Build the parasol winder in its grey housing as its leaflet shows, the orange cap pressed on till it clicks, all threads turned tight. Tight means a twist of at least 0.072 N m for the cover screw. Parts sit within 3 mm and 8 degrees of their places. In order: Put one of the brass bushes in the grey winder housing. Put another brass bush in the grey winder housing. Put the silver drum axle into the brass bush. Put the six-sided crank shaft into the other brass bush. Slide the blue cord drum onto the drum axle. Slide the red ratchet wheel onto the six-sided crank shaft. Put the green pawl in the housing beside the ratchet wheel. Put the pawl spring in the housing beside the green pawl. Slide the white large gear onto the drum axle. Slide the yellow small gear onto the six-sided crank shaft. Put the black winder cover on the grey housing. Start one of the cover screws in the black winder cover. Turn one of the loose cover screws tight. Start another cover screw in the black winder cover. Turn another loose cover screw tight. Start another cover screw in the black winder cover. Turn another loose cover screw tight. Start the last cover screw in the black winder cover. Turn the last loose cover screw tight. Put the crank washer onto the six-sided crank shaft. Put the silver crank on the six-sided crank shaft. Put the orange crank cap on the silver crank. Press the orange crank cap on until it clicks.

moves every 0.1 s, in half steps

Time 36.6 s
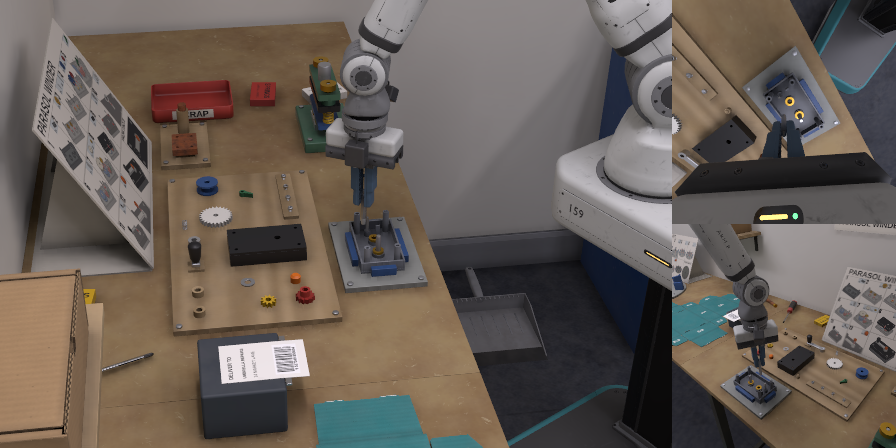C533 R517741626500600500593500464007e563602622

R534530519
R518528509
R507522502
R500514500
R497508500
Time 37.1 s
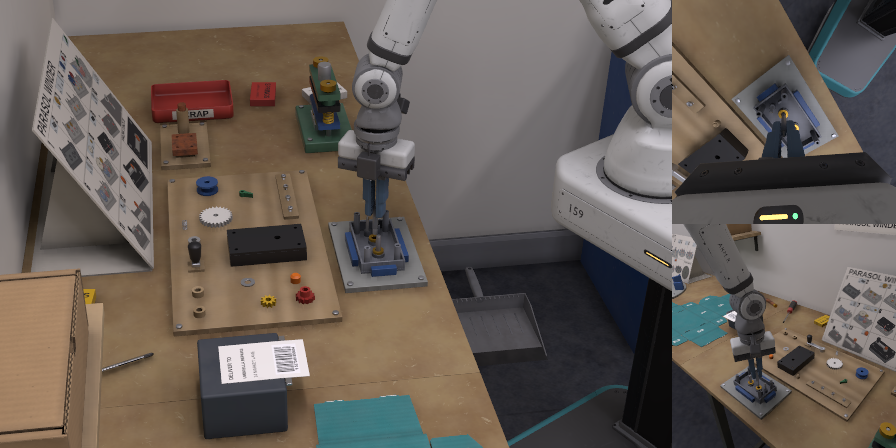C533 R520747628500600500593500464007e560605624

R500504500
hold
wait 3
R500500500
R498502501
R498506501
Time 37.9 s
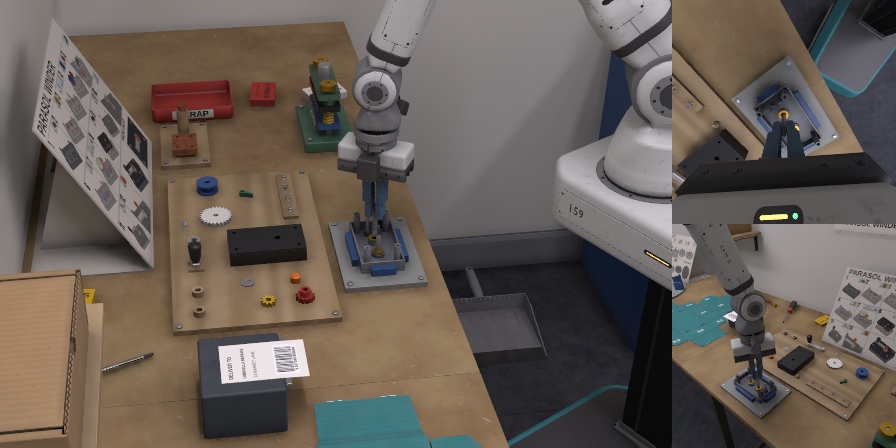C533 R520748628500600500593500464007e559605624

R500510500
R500512500
R500512500
R500510500
hold
